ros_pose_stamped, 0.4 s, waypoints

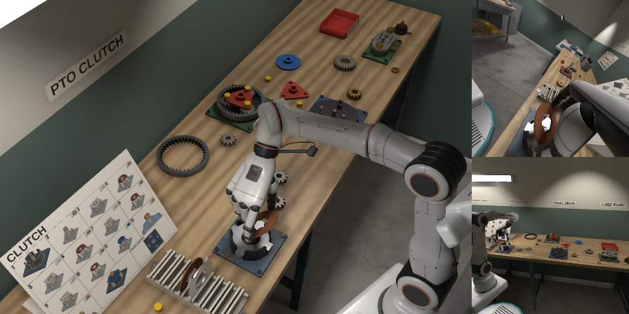R 447 218 134, -9 -1 -100, -33 94 2, 68, tips 22 5 176, 21 126 178, 9 63 94, -14 59 84, -30 58 76. Base. Camera -159 778 1275, 53 -42 -73, -62 -78 0
pose: {position: {x: 0.4465, y: 0.2177, z: 0.1341}, orientation: {x: 0.169, y: -0.985, z: -0.001, w: 0.046}}
gripper: {position: 0.0678}
thumb: {thumb_x: 0.0216, thumb_y: 0.0055, thumb_z: 0.1765}
index: {index_x: 0.0213, index_y: 0.1261, index_z: 0.1778}
middle: {middle_x: 0.0087, middle_y: 0.0630, middle_z: 0.0940}
ring: {ring_x: -0.0144, ring_y: 0.0587, ring_z: 0.0842}
little: {little_x: -0.0305, little_y: 0.0578, little_z: 0.0761}
base: {forward: 0.0000, left: 0.0000, turn_left: 0.000}

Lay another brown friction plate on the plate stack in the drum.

pose: {position: {x: 0.4370, y: 0.2149, z: 0.1109}, orientation: {x: 0.169, y: -0.984, z: -0.001, w: 0.047}}
gripper: {position: 0.0527}
thumb: {thumb_x: 0.0218, thumb_y: 0.0114, thumb_z: 0.1767}
index: {index_x: 0.0217, index_y: 0.1201, index_z: 0.1778}
middle: {middle_x: 0.0087, middle_y: 0.0630, middle_z: 0.0939}
ring: {ring_x: -0.0147, ring_y: 0.0591, ring_z: 0.0839}
little: {little_x: -0.0298, little_y: 0.0577, little_z: 0.0760}
base: {forward: 0.0000, left: -0.0001, turn_left: 0.000}
